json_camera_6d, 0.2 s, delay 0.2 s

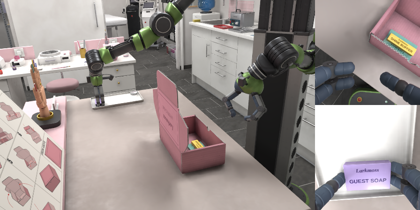R -294 -23 1390, 6 92 39, 29 35 -89, 65, tips 0 -41 145, 12 42 146, -12 41 146. L 265 46 879, -24 97 7, -73 -23 64, 34, tips 0 26 129, 12 -26 130, -12 -25 131. Base. Camera 527, -5 -92 -39
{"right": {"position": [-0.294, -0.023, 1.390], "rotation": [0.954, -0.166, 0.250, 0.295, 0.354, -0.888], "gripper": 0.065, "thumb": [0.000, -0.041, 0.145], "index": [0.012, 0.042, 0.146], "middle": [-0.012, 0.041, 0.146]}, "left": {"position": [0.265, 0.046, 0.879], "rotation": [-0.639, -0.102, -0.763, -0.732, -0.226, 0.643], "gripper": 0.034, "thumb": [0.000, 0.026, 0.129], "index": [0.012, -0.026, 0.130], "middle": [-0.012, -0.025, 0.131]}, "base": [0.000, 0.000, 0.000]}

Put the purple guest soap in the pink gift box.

{"right": {"position": [-0.290, -0.061, 1.369], "rotation": [0.944, -0.178, 0.277, 0.324, 0.349, -0.880], "gripper": 0.050, "thumb": [0.000, -0.028, 0.143], "index": [0.012, 0.030, 0.145], "middle": [-0.012, 0.029, 0.146]}, "left": {"position": [0.265, 0.046, 0.879], "rotation": [-0.638, -0.101, -0.763, -0.732, -0.228, 0.642], "gripper": 0.034, "thumb": [0.000, 0.025, 0.129], "index": [0.012, -0.026, 0.130], "middle": [-0.012, -0.026, 0.130]}, "base": [0.000, 0.000, 0.000]}
